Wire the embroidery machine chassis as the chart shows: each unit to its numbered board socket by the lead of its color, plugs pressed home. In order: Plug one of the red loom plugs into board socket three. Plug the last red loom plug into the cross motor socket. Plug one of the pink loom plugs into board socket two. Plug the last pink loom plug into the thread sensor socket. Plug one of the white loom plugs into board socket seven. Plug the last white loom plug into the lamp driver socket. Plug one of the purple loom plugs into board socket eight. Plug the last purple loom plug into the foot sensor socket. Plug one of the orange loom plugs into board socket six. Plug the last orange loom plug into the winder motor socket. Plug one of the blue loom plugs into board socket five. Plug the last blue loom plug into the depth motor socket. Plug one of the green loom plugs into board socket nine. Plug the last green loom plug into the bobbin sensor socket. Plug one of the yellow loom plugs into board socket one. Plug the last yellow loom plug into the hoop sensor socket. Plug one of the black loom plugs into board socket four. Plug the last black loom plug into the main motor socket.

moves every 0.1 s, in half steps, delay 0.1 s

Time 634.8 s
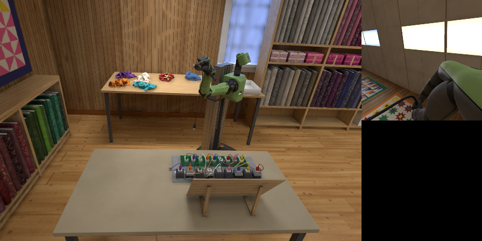C528 R529580577429509430522409466006t516531624i516559625m507545563r490543555e557654666

R538496585519512493500
R571502584521510499500
R598510575521506508500
R614518560519502518500
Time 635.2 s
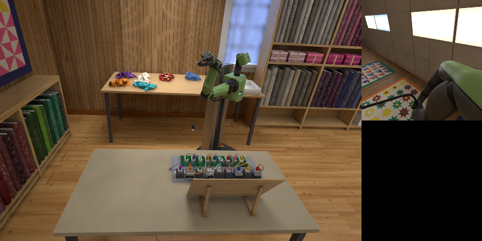C528 R537579595424522439513413452006t516531624i516559625m507545563r490543555e561657662

R625528545518498522500
R628538534515496525500
R624548526513496526500
R618556523513494529500
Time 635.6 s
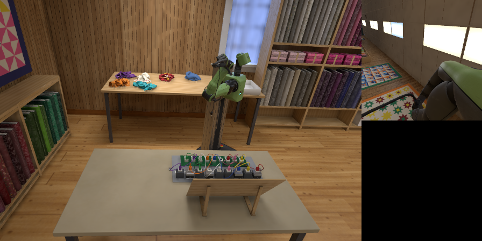C528 R563584606421517441526423442006t516531624i516559625m507545563r490543555e563658660

R615564520513490526500
R611576516513488523500
R603586513514488520500
R593594511514486515500
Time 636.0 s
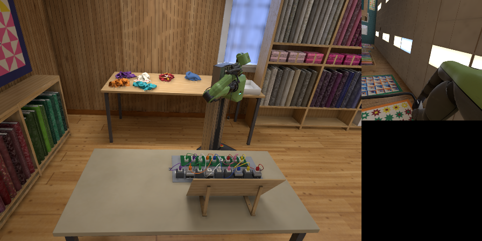C528 R588598611422507438544436438006t516531624i516559625m507545563r490543555e565661659

R582602508515486508500
R573610505518486502500
R562614499519486493500
R554616493522488485500
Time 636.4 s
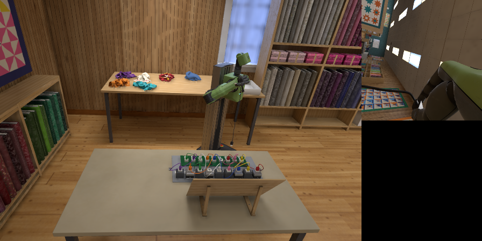C528 R607620613428508431555446436006t517531624i516559625m507545563r490543555e566664658

R543618487522490477500
R535620481522494468500
R526620475521500461500t500513496i501489497
R518620469521506455500
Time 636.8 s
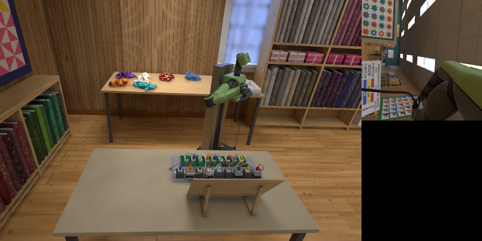C528 R617647610436529429551448432006t517531624i516559625m507545563r490543555e568672657

R508612462517512451500
R501600458511516448500
R493584455507522446500
R486570450503526448500
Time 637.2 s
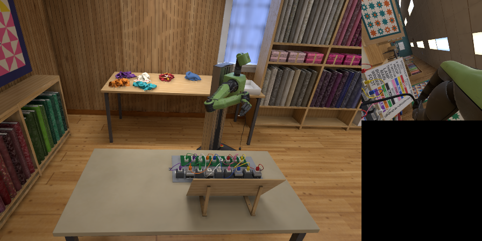C528 R619675601449562440521442422006t515532624i515560626m507545562r490543555e569684659

R482556446499528449500
R476546443494530450500
R469536441492530453500
R465526440490532454500
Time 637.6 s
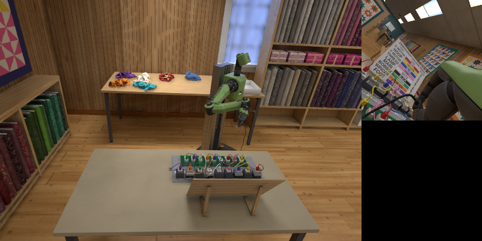C528 R615686591462577449485440421006t515532624i515560626m507545562r490543555e571688659

R461520438487532454500
R458514438484532457500
R451510439484534457500
R447508440483534456500
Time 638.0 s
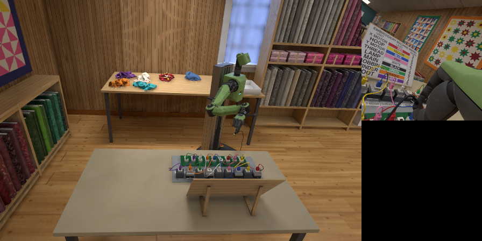C528 R608692577477583449447446435006t515532624i515560626m507545562r490543555e574691658

R445508442481534457500
R442512447481536460500
R439518453481536460500
R439524456481536460500
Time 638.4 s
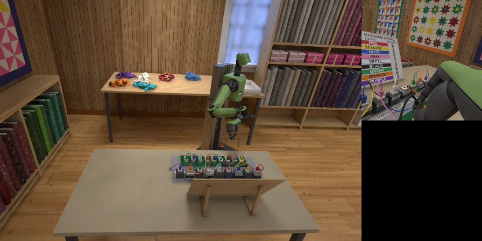C528 R596695564490582443417462459006t515532624i515560626m507545562r490543555e578691656

R439536461483538461500
R442548467481538463500
R457560477485528473500
R475570491493516484500
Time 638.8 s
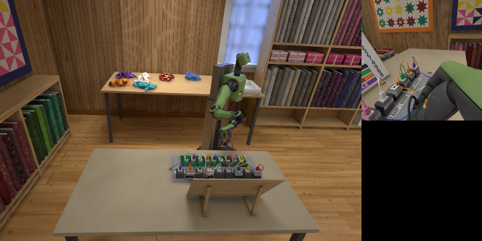C528 R584703555497576435402486489006t515532624i515560626m507545562r490543555e582692655

R489554500
R496524501499502499500
Ri502487496
hold
